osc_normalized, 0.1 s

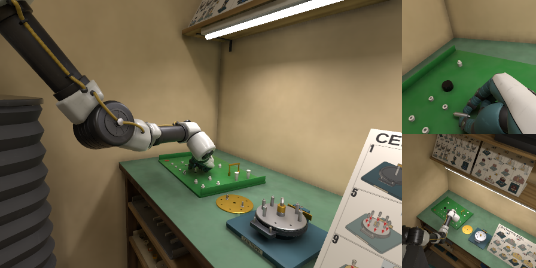R 606 -270 22, 23 67 -71, 94 -33 -1, 0, tips 15 38 124, 16 57 125, 6 44 69, -10 41 61, -21 40 55. Base. Camera -167 -672 323, 89 42 -19, 44 -90 4

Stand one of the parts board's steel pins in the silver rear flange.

[-0.001, 0.001, 0.023, 0.000, 0.000, 0.000, 1.00, 0.000, 0.000, 0.000, 0.000, 0.000, 0.000, 0.000, 0.000, 0.000, 0.000, 0.000, 0.000, 0.000, 0.000, 0.000, 0.000, 0.000, 0.000]
